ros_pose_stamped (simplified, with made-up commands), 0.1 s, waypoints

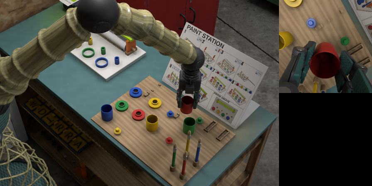R 713 -547 165, 0 0 -100, 69 -72 0, 47. Base. Camera -153 -1259 1407, 44 51 -73, 76 -65 0
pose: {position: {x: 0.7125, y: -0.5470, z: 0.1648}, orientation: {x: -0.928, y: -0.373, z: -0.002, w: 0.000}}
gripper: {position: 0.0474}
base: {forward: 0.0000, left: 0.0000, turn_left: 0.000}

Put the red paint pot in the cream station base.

pose: {position: {x: 0.7118, y: -0.4407, z: 0.1648}, orientation: {x: -0.928, y: -0.372, z: 0.002, w: 0.001}}
gripper: {position: 0.0377}
